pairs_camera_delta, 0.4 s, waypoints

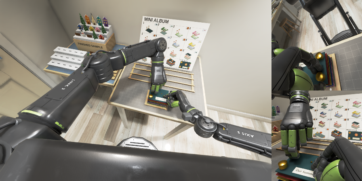R 164 37 554, -61 0 79, 25 -95 19, 0, tips 21 44 80, 17 49 125, 6 44 74, -10 40 66, -22 39 60. L 99 -17 578, 0 55 83, -8 -83 55, 25, tips 15 -27 124, 23 -67 125, 7 -67 125, -10 -41 64, -21 -39 58. Base. Head 5 57. Camera 547, 0 -55 -83

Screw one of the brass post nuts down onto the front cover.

R: position x=+0 y=+1 z=+3 rotation rx=-0.3 ry=+0.2 rz=+0.0 thumb thumb_x=+0 thumb_y=+0 thumb_z=+0 index index_x=-1 index_y=+0 index_z=+0 middle middle_x=+0 middle_y=+0 middle_z=+0 ring ring_x=+0 ring_y=+0 ring_z=+0 little little_x=+0 little_y=+0 little_z=+0 | L: position x=-1 y=-1 z=+2 rotation rx=+0.4 ry=-22.3 rz=-33.4 grip=-1 thumb thumb_x=+0 thumb_y=+0 thumb_z=+0 index index_x=+0 index_y=+0 index_z=+0 middle middle_x=+0 middle_y=+0 middle_z=+0 ring ring_x=+0 ring_y=+0 ring_z=+1 little little_x=+1 little_y=+0 little_z=+2 | base forward=+0 left=+0 turn_left=+0.0
